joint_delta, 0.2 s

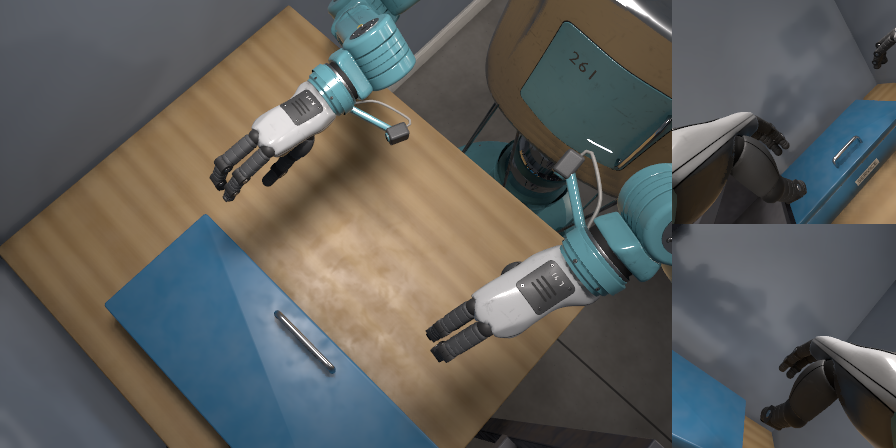R joints 35 27 -22 128 -8 -78 38, 570 -240 1118, 67 -10 -74, 73 -12 67, 57, tips 14 11 124, 22 83 126, 4 83 125. L joints 83 25 -55 115 39 -95 59, 533 55 1177, 30 -13 -95, -93 18 -32, 51, tips 15 -14 124, 21 -80 125, 4 -80 125. Torso joints 330. Base. Camera 682 9 1773, -22 -20 -96, -69 72 1

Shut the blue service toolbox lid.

R485478515495490512479499t500500500i500500500m500500500 L478487520494488490482501t500500500i500500500m500500500 T504 B500500500
